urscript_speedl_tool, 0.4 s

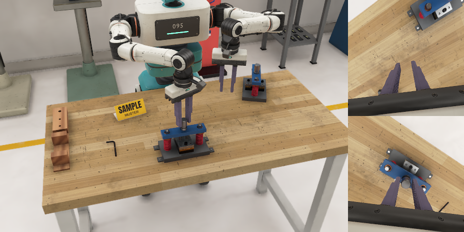R 23 834 1095, 1 100 1, -80 1 -60, 33. L 201 790 1252, 0 100 0, -99 0 14, 31. Base. Camera 976, -1 59 80, 100 1 0

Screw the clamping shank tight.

speedl(in_tool([0.000, -0.001, 0.001, -0.02, 0.01, -0.13]), a=5) # right
rq_move(255) # right
speedl(in_tool([0.000, 0.000, 0.000, 0.00, 0.00, 0.00]), a=5) # left
rq_move(194) # left
set_base([0.000, 0.000, 0.000])
